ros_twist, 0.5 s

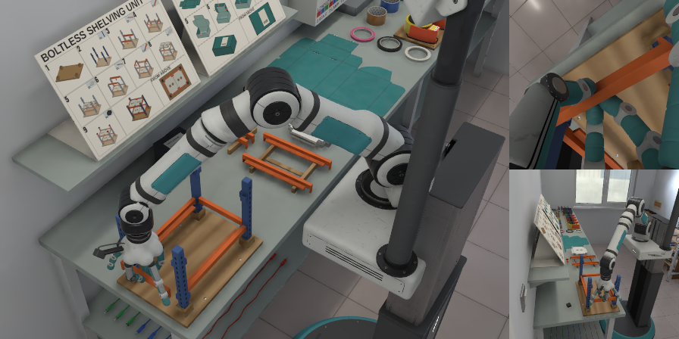R 481 439 133, -1 4 -100, 1 -100 -4, 8, tips 0 -11 146, 89 -29 145, 7 10 146, -7 10 146, -100 -33 140. Base. Camera -273 1051 1417, 41 -59 -70, -82 -57 1

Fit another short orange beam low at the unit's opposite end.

twist: {linear: {x: -0.003, y: -0.011, z: -0.016}, angular: {x: -0.01, y: 0.01, z: 0.00}}
gripper: {position: 0.012}
thumb: {thumb_x: 0.000, thumb_y: 0.000, thumb_z: 0.000}
index: {index_x: 0.000, index_y: 0.000, index_z: 0.000}
middle: {middle_x: 0.000, middle_y: 0.000, middle_z: 0.000}
ring: {ring_x: 0.000, ring_y: 0.000, ring_z: 0.000}
little: {little_x: 0.000, little_y: 0.000, little_z: 0.000}
cmd_vel: {linear: {x: 0.000, y: 0.000}, angular: {z: 0.000}}
